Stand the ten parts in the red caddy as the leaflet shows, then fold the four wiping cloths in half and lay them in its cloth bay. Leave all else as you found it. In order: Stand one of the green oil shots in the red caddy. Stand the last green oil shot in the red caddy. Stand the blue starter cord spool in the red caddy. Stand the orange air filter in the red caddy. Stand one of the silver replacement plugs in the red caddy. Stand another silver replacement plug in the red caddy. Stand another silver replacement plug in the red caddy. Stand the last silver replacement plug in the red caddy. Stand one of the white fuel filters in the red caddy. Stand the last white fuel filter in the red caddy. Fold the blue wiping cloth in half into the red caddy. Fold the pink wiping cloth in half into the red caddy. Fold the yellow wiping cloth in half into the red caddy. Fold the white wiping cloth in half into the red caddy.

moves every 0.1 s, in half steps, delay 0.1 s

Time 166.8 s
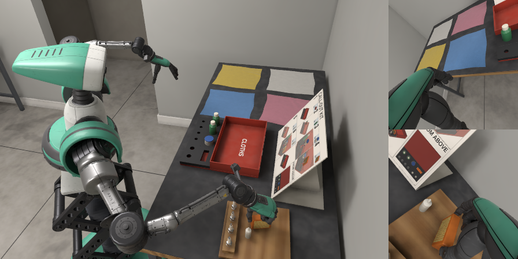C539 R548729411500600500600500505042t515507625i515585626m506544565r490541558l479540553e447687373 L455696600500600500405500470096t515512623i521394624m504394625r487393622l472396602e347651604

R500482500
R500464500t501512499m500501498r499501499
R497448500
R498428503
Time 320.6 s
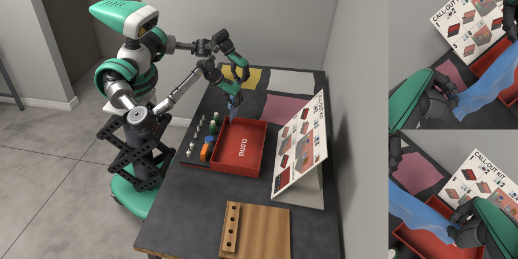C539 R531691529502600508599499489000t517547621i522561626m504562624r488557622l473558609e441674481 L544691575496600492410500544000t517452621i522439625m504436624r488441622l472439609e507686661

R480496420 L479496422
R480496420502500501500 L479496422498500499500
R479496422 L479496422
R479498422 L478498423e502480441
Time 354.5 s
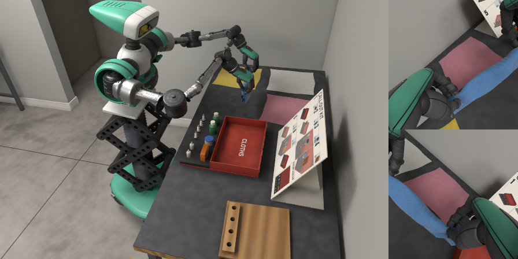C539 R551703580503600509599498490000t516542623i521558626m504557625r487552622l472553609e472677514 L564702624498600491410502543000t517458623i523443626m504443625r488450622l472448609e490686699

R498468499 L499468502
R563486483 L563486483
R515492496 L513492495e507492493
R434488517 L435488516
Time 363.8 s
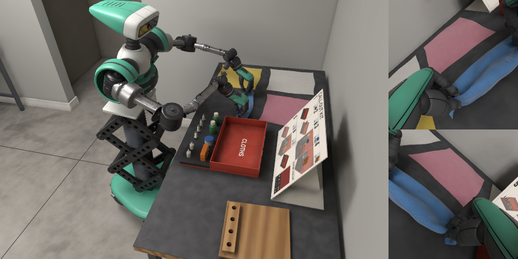C539 R550734579503600509599498490000t515538626i521553626m505553627r487547622l472549609e468692512 L563735625498600491410502544000t516461626i523447626m504446627r487453622l472451609e484694702

R503464500 L504464498
R506460499 L506460499
R507458500 L506460499e511484498
R508458499e509476501 L507456497
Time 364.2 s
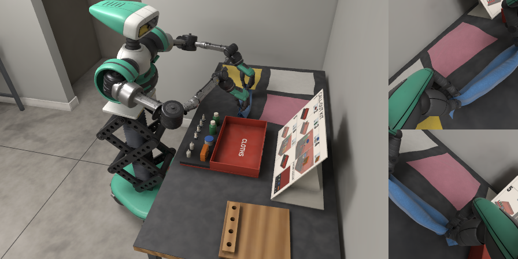C539 R551726579503600509599498490000t515538626i521553626m504553627r487547622l472549609e469689512 L564726624498600491410502544000t516461626i523447626m504446627r487453622l472451609e486692701

R507458497 L507458497
R507458497 L510456497
R507458497 L508458499
R508460499 L508460499
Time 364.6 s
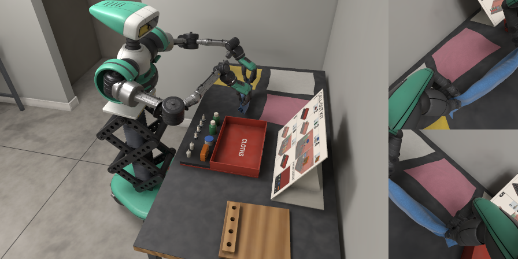C539 R552718578503600509599498490000t515538626i521553626m504553627r487547622l472549609e471684513 L566718624498600491410502544000t516461626i523447626m504446627r487453622l472451609e488690700

R508462499 L507464497
R506470499 L506468499
R504474498 L504474498
R503482500 L503484500
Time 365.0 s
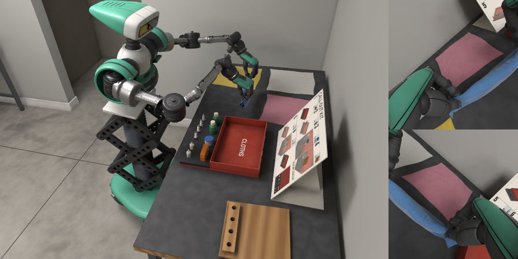C539 R554711578503600509599498490000t515538626i521553626m504553627r487547622l472549609e472681514 L567711623498600491410502544000t516461626i523447626m504446627r487453622l472451609e490688698

R502490501 L503490500
R500496500
hold
hold
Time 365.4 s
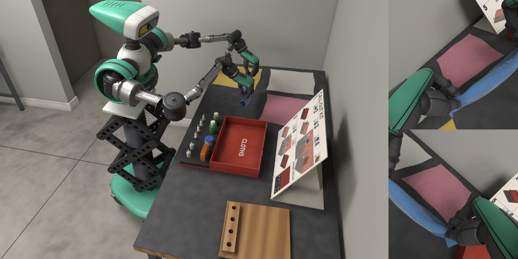C539 R554710578503600509599498490000t515538626i521553626m504553627r487547622l472549609e472681514 L567710623498600491410502544000t516461626i523447626m504446627r487453622l472451609e491688697

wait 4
R502504501 L501502498
R506508499 L504508498
R510518497 L510518497
R515526496 L513526495
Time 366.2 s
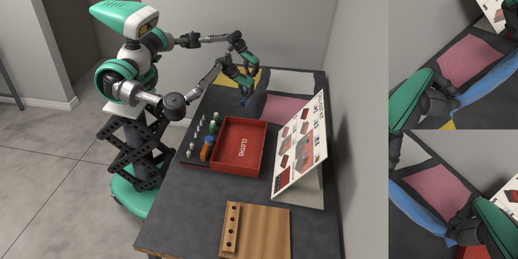C539 R555711578503600509599498490000t515538626i521553626m504553627r487547622l472549609e472681514 L568711623498600491410502544000t516461626i523447626m504446627r487453622l472451609e491689697

R521536495 L519536494
R525544493e501510508 L522544493
R522552493 L521552495
R515556496 L513556495
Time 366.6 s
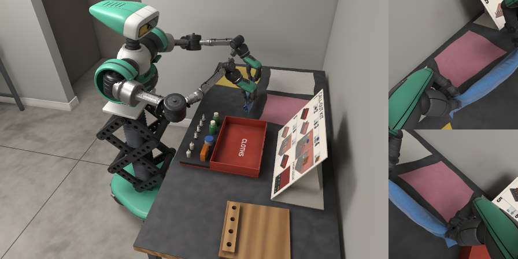C539 R559719577503600508599498490000t515538626i521553626m505553627r487547622l472549609e472684516 L572719622498600491410502544000t516461626i523447626m504446627r487453622l472451609e492692694

R497558500 L497556500
R481552506 L479554505
R467546509 L466546510
R461538510 L460538511
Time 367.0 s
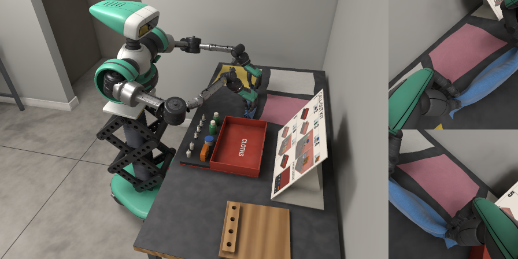C539 R558731577503600509599498490000t515538626i521553626m504553627r487547622l472549609e470690515 L571731622498600491410502544000t516461626i523447626m504446627r487453622l472451609e488695697

R464528509 L463526511
R470520508 L470518508
R479512505 L479512505
R486508502t503534485i498481492 L488508504
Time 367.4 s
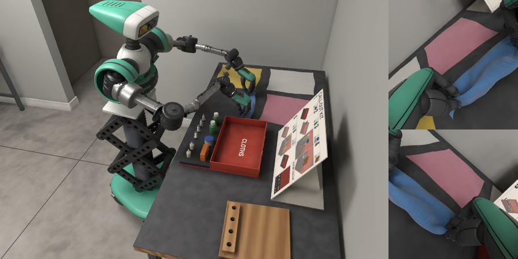C539 R551737579503600509599498490000t515538626i521553626m505553627r487547622l472549609e468693513 L564737624498600491410502544000t516461626i523447626m504446627r487453622l472451609e484695701

Rt502522491i499491496m500498497r499507501l498507501
Rt500497498i499510500m499514500r499517501l498517502
Rt499480499i499521500m500521499r500526500l500528500
Rt500475499i499523499m500518499r500519499
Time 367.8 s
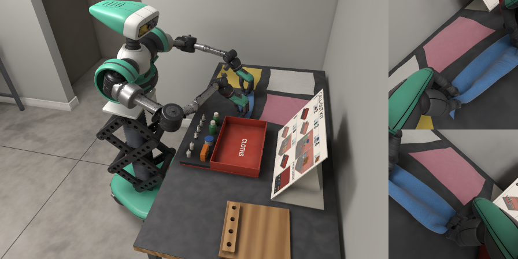C539 R550738579503600509599498490005t515539625i521557626m504560626r486558623l470560611e468694513 L563737625498600491410502544000t516461626i523447626m504446627r487453622l472451609e484695702

Ri500518499m500514499r502510499
Rt500492499i500507499m500506500r501507499l501505499
Rm500503500
R500500500
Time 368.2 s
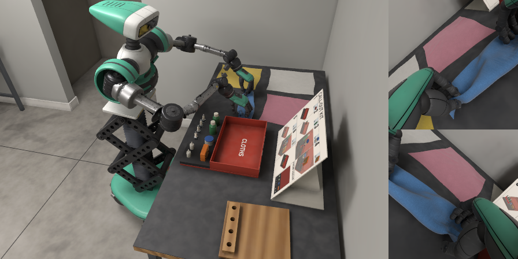C539 R550738579503600509599498490047t515516624i521578625m504577625r488575622l472579609e468693513 L563737625498600491410502544000t516461626i523447626m504446627r487453622l472451609e484695702

Re503492500
hold
hold
hold
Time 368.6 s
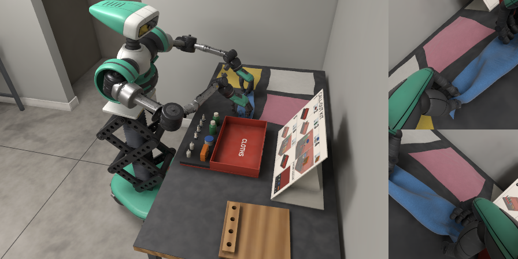C539 R550738579503600509599498490046t515516624i521578625m504577625r488578621l472579609e468692512 L563737625498600491410502544000t516461626i523447626m504446627r487453622l472451609e484695702

hold
L498498499
R499496502 L498494499
R499492502 L500488500
R500490500 L499482502
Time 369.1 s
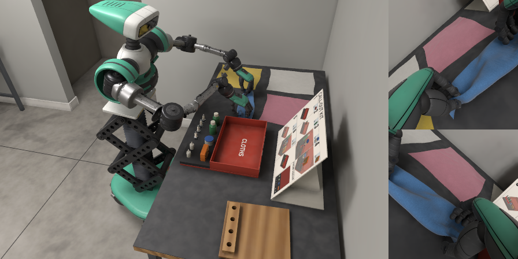C539 R550737580503600509599498490046t515516624i521578625m504577625r488578621l472579609e468692512 L563736625498600491410502544000t516461626i523447626m504446627r487453622l472451609e484695702

R498486499 L499476502
R498484499 L499470502
R497480500 L499468502
R496478499 L497466500
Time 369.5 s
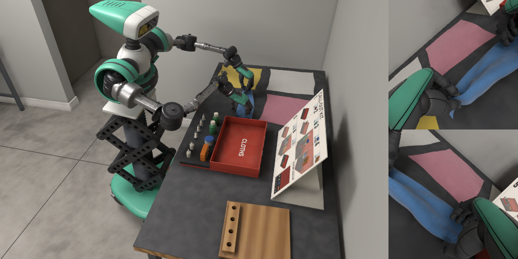C539 R550734579503600509599498490046t515516624i521578625m504577625r488578621l472579609e468691512 L562731625498600491410502544000t516461626i523447626m504446627r487453622l472451609e484693702

R494476498 L496468502
R492476497 L496466502
R491476499 L495466504e504482505
R490478498 L495466504
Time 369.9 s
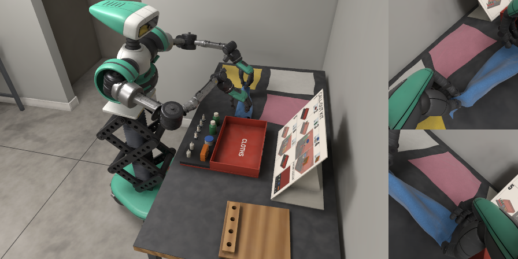C539 R548729579503600509599498490046t515516624i521578625m504577625r488578621l472579609e468690511 L562724625498600491410502544000t516461626i523447626m504446627r487453622l472451609e484690703

R490478498 L493468503
R490478498 L493468503
R488482499 L495468504
R490486498 L494470505
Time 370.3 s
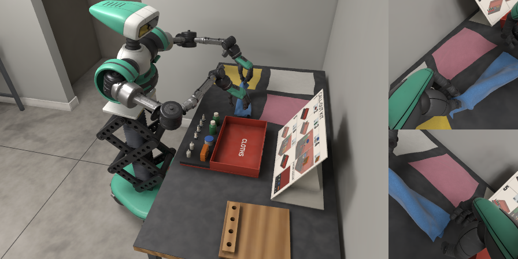C539 R546725579503600509599498490046t515516624i521578625m504577625r488578621l472579609e468688509 L560717626498600491410502543000t516461626i524447626m504447627r487453622l472451609e485688704

R491488499 L495476504
R494490498 L496480502
R496494499 L496486502
R497496500 L497492500
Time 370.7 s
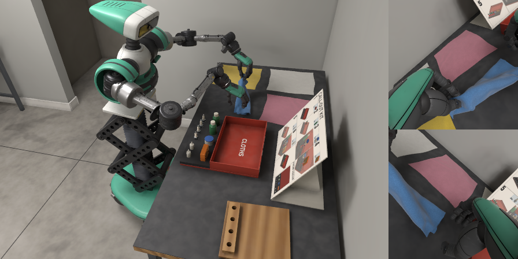C539 R545723578503600509599498490046t515516624i521578625m504577625r488578621l472579609e467688508 L559713627498600491410502544000t516461626i524447626m504447627r487453622l472451609e485687704

hold
L500498500
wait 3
R498498499 L498494499
R500498497 L498486496
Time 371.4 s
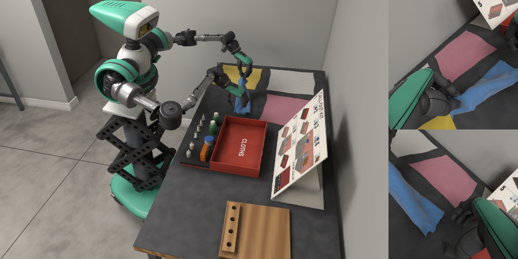C539 R544723578503600509599498490046t515516624i521578625m504577625r488578621l472579609e467688508 L559712627498600491410502544000t516461626i524447626m504447627r487453622l472451609e485687704

R499496494 L497474490
R499496492 L496464488
R497494490 L497452483
R498494489 L494444481
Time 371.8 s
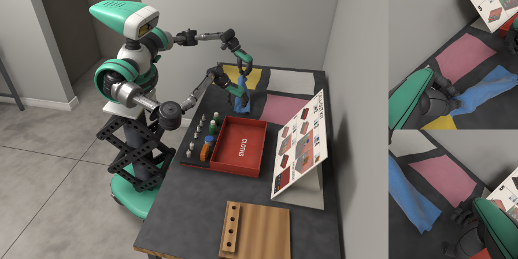C539 R544722577503600509599498490046t515516624i521578625m504577625r488578621l472579609e467688507 L559706625498600491410502544000t516461626i524447626m504447627r487453622l472451609e487686702

R498492486 L492436477
R498490482 L491434474
R497488481e491488484 L491436471
R495488479 L487438469
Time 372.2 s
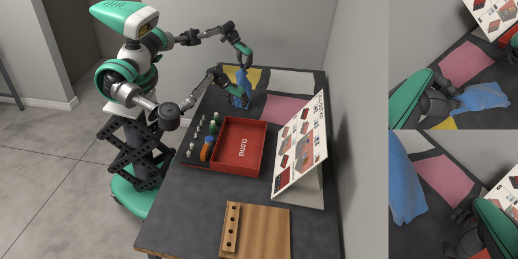C539 R544720574503600509599498490046t515516624i521578625m504577625r488578621l472579609e465686505 L557693620498600491410502544000t516461626i524447626m504447627r487453622l472451609e493683696

R495490479 L486440468
R497492481 L484444464
R497492483 L485446462
R498492486 L484448464
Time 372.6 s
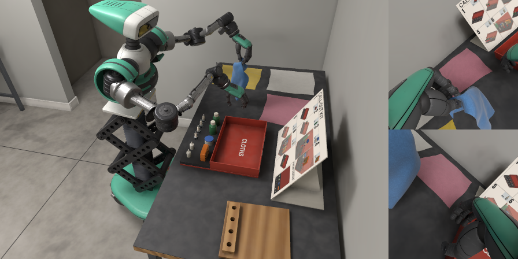C539 R543718570503600509599498490046t515516624i521578625m504577625r488578621l472579609e463685502 L554681613498600491410502544000t516461626i524447626m504447627r487453622l472451609e499679689

R497492490 L485454470
R497494493 L487464476
R499496494 L491476484
L495486489
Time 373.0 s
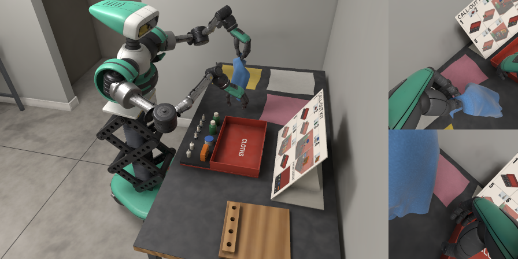C539 R542717568503600509599498490046t515516624i521578625m504577625r488578621l472579609e463685501 L551672607498600491410502544000t516461626i524447626m504447627r487453622l472451609e502675683

L498494496
hold
hold
hold
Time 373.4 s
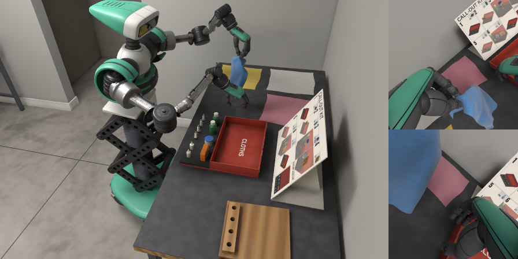C539 R543717567503600509599498490046t515516624i521578625m504577625r488578621l472579609e463685501 L551671606498600491410502544000t516461626i524447626m504447627r487453622l472451609e503675683

hold
hold
hold
hold
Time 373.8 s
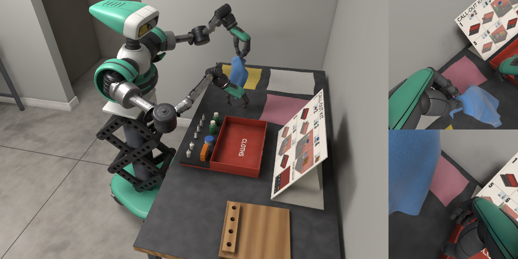C539 R543717567503600509599498490046t515516624i521578625m504577625r488578621l472579609e463685501 L551671606498600491410502544000t516461626i524447626m504447627r487453622l472451609e502675683

hold
hold
hold
hold
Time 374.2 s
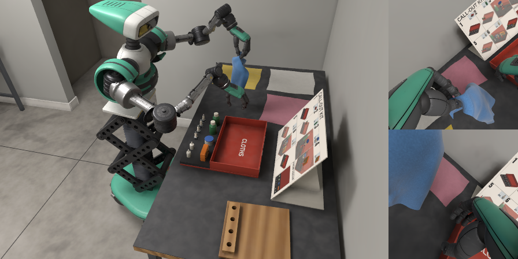C539 R542717568503600509599498490046t515516624i521578625m504577625r488578621l472579609e463685501 L551671606498600491410502544000t516461626i524447626m504447627r487453622l472451609e502675683

hold
hold
hold
hold
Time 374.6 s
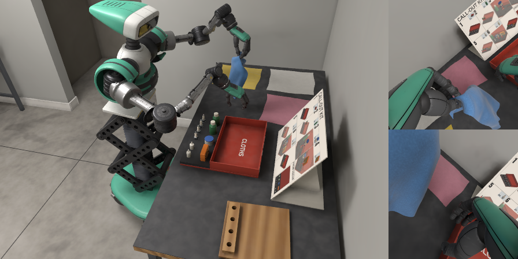C539 R542717568503600509599498490046t515516624i521578625m504577625r488578621l472579609e463685501 L551671606498600491410502544000t516461626i524447626m504447627r487453622l472451609e502675683

hold
hold
hold
hold
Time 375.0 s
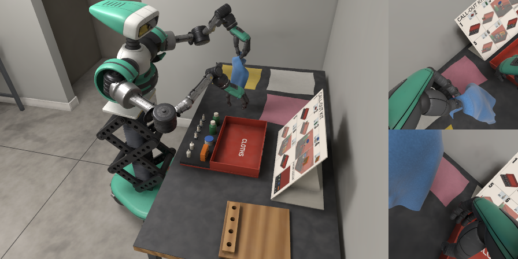C539 R542717568503600509599498490046t515516624i521578625m504577625r488578621l472579609e463685501 L551671606498600491410502544000t516461626i524447626m504447627r487453622l472451609e502675683

hold
hold
hold
hold
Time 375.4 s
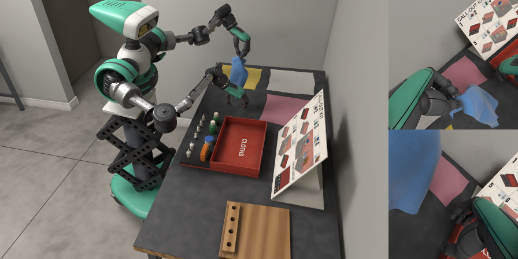C539 R542717568503600509599498490046t515516624i521578625m504577625r488578621l472579609e463685501 L551671606498600491410502544000t516461626i524447626m504447627r487453622l472451609e502675683

hold
hold
hold
hold
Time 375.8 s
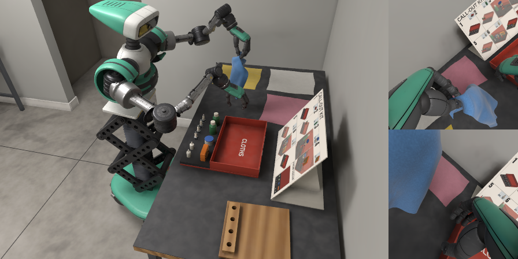C539 R542717568503600509599498490046t515516624i521578625m504577625r488578621l472579609e463685501 L551671606498600491410502544000t516461626i524447626m504447627r487453622l472451609e502675683

hold
hold
hold
hold
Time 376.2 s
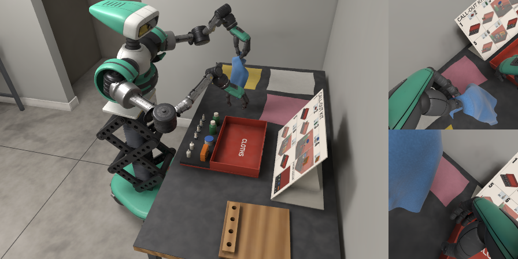C539 R542717568503600509599498490046t515516624i521578625m504577625r488578621l472579609e463685501 L551671606498600491410502544000t516461626i524447626m504447627r487453622l472451609e502675683

hold
hold
hold
hold
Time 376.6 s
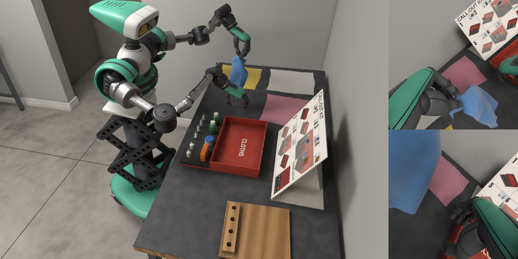C539 R542717568503600509599498490046t515516624i521578625m504577625r488578621l472579609e463685501 L551671606498600491410502544000t516461626i524447626m504447627r487453622l472451609e502675683

hold
hold
R500498497
R498496489 L497500493
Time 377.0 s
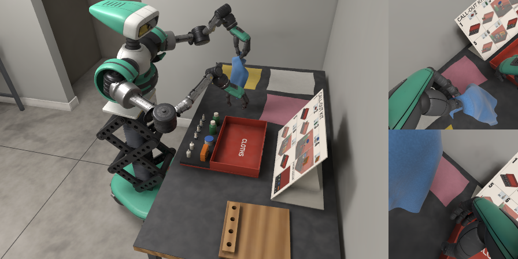C539 R542717567503600509599498490046t515516624i521578625m504577625r488578621l472579609e462685501 L551671606498600491410502544000t516461626i524447626m504447627r487453622l472451609e502675683

R497492476 L495504487
R495486455 L492508477
R492480438 L489512470
R490476427 L485516465e506500487
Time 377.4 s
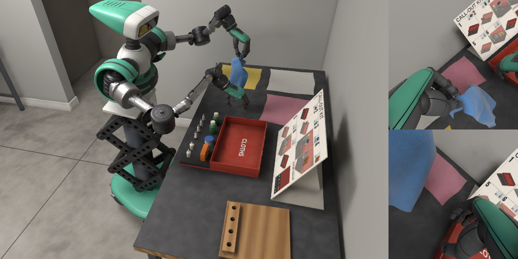C539 R542715561503600508599498490046t515516624i521578625m504577625r488578621l472579609e458684495 L550672602498600491410502544000t516461626i524447626m504447627r487453622l472451609e503676680

R492476421e461484458 L485520462
R492476424e460480460 L484522464
R493476434e466484469 L486522468
R494484449 L490526476
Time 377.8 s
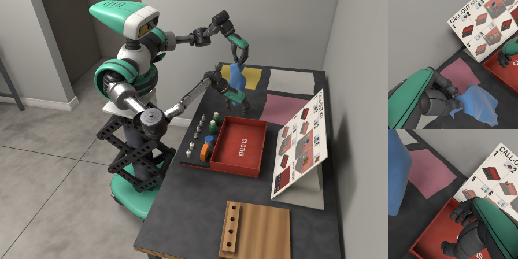C539 R540710545503600508599498490046t515516624i521578625m504577625r488578621l472579609e450681487 L547677595498600491410502544000t516461626i524447626m504447627r487453622l472451609e505677677

R497488466 L494526484
R500494483 L497530493
R499498494 L500534500
L499538504
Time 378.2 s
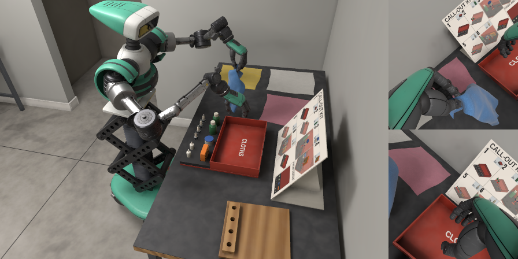C539 R539708538503600508599498490046t515516624i521578625m504577625r488578621l472579609e448680486 L546683592498600491410502544000t516461626i524447626m504447627r487453622l472451609e504680678

R499498502 L499542504
L501546506
L501548506
R500500503 L500548510
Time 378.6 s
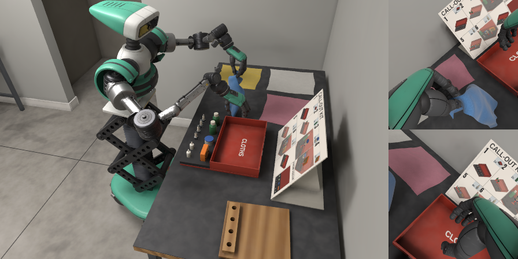C539 R539708538503600508599498490046t515516624i521578625m504577625r488578621l472579609e448680486 L546692593498600491410502544000t516461626i524447626m504447627r487453622l472451609e502685681

R501500506 L504546515
R501498508 L505546521
R504498512 L505548528
R504500515 L508548535
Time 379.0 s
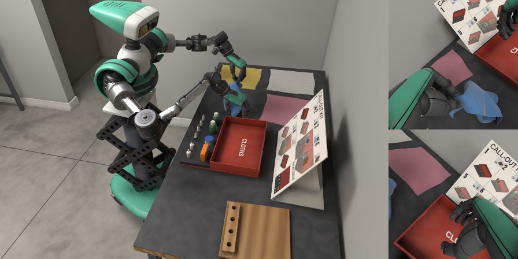C539 R540708540503600508599498490046t515516624i521578625m504577625r488578621l472579609e449681486 L547703596498600491410502544000t516461626i524447626m504447627r487453622l472451609e498689686

R505500518 L508548537
R505500521 L509548540
R506500523 L509548543e470500540
R507500525 L509548543
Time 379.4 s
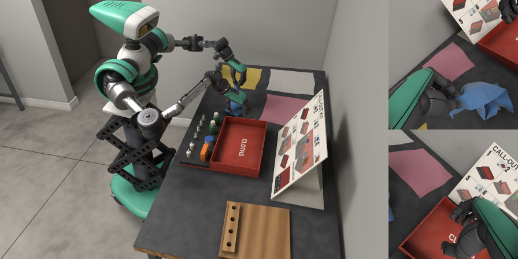C539 R541708544503600508599498490046t515516624i521578625m504577625r488578621l472579609e452681489 L549713604498600491410502544000t516461626i524447626m504447627r487453622l472451609e492691695

R506498526 L509546543
R506500526 L507542542
R508500527 L507538539
R510502531 L505538538
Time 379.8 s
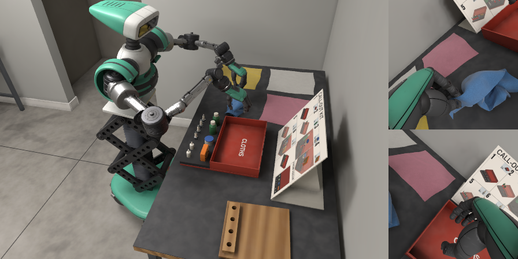C539 R542708549503600508599498490046t515516624i521578625m504577625r488578621l472579609e455681492 L551723613498600491410502544000t516461626i524447626m504447627r487453622l472451609e486691701

R510504539 L504538539
R511508544 L505538542
R512510550 L505538542
R513512551 L504534539
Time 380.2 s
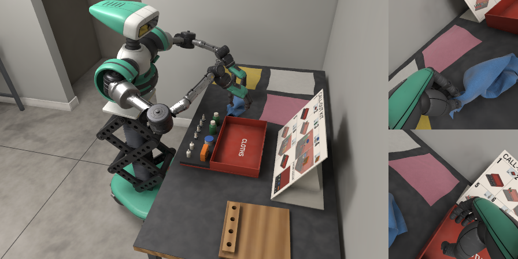C539 R545710558503600508599498490046t515516624i521578625m504577625r488578621l472579609e461682498 L552731622498600491410502544000t516461626i524447626m504447627r487453622l472451609e480689707

R514512546 L502530536
R510510534e518496523 L502522526
R506506523 L500514517
hold
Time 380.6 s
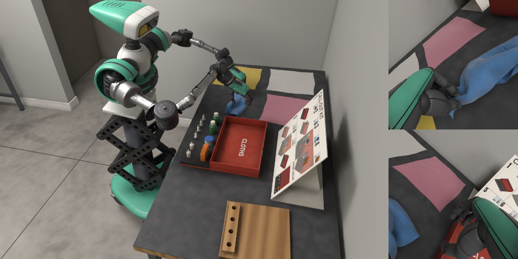C539 R547712566503600508599498490046t515516624i521578625m504577625r488578621l472579609e465682503 L552737628498600491410502544000t516461626i524447626m504447627r487453622l472451609e477688710

R500500503
R500500500
hold
Lt503467485i496517492m501511494r500499500
Lt501478490i497510495m501505496r499494500l499495501
